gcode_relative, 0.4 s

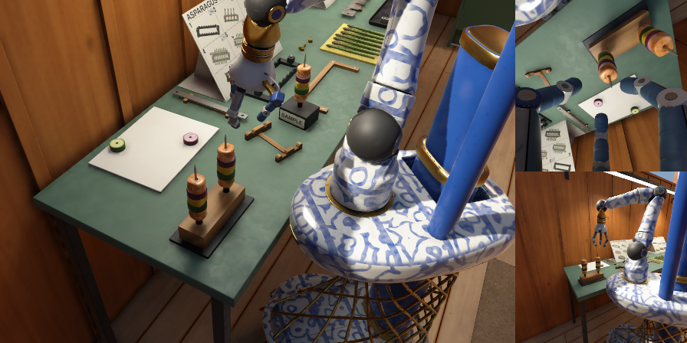R 311 -103 1102, 10 -13 -99, 96 -26 13, 51, tips 0 -34 146, 29 17 147, -29 17 146. Base. Camera 518 673 1676, -22 -70 -68, -96 27 3

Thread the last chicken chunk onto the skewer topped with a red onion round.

G91 G1 X-6.1 Y5.9 Z5.8 A0.0 B0.0 C0.0 S51.5
